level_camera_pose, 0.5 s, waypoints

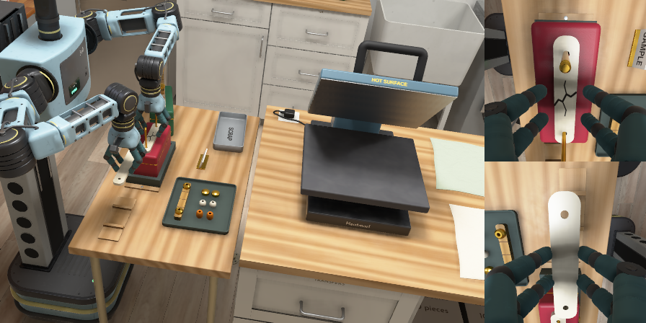R -254 920 1127, 0 100 0, -99 0 13, 25, tips 18 -20 131, 19 20 131, -19 20 130, -19 -20 130. L -211 939 1338, 0 100 0, 99 0 -12, 38, tips 19 27 130, 19 -28 131, -19 -28 131, -19 27 130. Base. Camera 1090, 5 61 79, 100 -9 0
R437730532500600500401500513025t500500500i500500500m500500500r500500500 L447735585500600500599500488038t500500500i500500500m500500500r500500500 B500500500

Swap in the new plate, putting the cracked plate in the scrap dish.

R437730532500600500401500513010t500508498i500486495m500486495r500515494 L447737584500600500599500488036t500499501i500501501m500501501r500500501
